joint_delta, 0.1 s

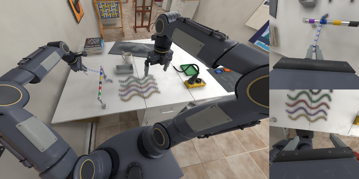R joints 1 -4 9 94 -19 93 7, 349 -277 292, 0 0 -100, 0 -100 0, 110. L joints -2 44 19 59 -27 63 -82, 661 125 185, 33 -20 -92, -92 15 -36, 10. Torso joints 542. Camera 41 -27 637, 55 -22 -81, -37 -93 0

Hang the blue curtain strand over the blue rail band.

L551540517488536498458490
